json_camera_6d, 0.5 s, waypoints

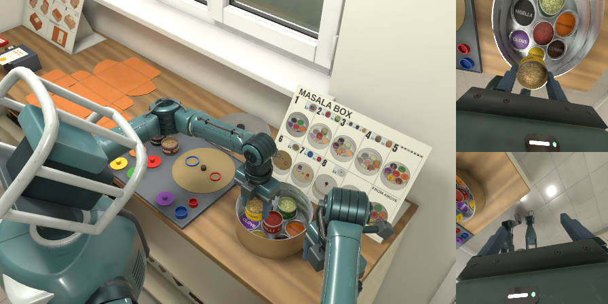R 185 240 830, 0 73 69, 43 62 -65, 110. L 72 145 1148, 0 72 69, 74 46 -49, 56. Base. Camera 1035, 0 -73 -69
{"right": {"position": [0.185, 0.240, 0.830], "rotation": [0.901, -0.299, 0.314, 0.434, 0.619, -0.654], "gripper": 0.110}, "left": {"position": [0.072, 0.145, 1.148], "rotation": [0.670, -0.512, 0.537, 0.742, 0.461, -0.486], "gripper": 0.056}, "base": [0.000, 0.000, 0.000]}

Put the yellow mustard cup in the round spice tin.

{"right": {"position": [0.184, 0.239, 0.830], "rotation": [0.901, -0.298, 0.314, 0.433, 0.619, -0.655], "gripper": 0.110}, "left": {"position": [0.078, 0.157, 1.143], "rotation": [0.670, -0.512, 0.537, 0.742, 0.458, -0.489], "gripper": 0.050}, "base": [0.000, 0.000, 0.000]}
